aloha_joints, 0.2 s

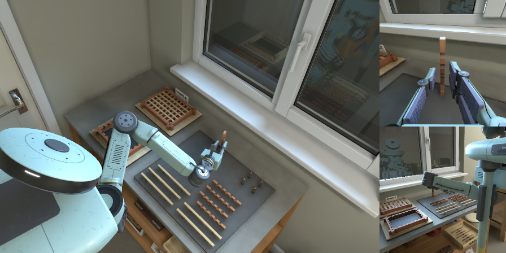R joints -57 105 104 128 160 90 -111, 815 80 114, 86 44 -26, 46 -89 0, 26. Torso joints 619. Base. Camera 141 -542 1250, 41 52 -75, 81 -58 4
[-0.988, 1.830, 1.823, 2.228, 2.801, 1.569, -1.941, 0.21, 0.619, 0.000, 0.000, 0.000]

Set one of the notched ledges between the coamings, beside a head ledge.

[-0.988, 1.821, 1.833, 2.189, 2.814, 1.532, -1.931, 0.21, 0.619, 0.000, 0.000, 0.000]
